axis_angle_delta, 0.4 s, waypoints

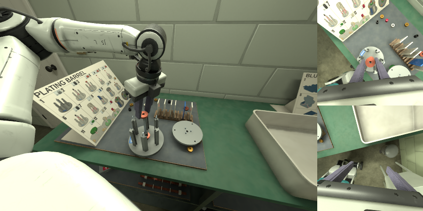R 383 -348 289, 0 0 -100, 0 -100 0, 128. L 380 270 204, 5 25 -97, 98 -18 0, 37. Head 32 38. Camera 143 46 489, 67 42 -62, 53 -85 0

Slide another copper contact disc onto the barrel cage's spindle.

right position: 0.0 0.0 0.0; rotation: 0.01 0.08 -1.00 0.1
left position: 0.1 0.0 -5.5; rotation: 0.46 -0.37 -0.80 0.1; gripper: 2.9
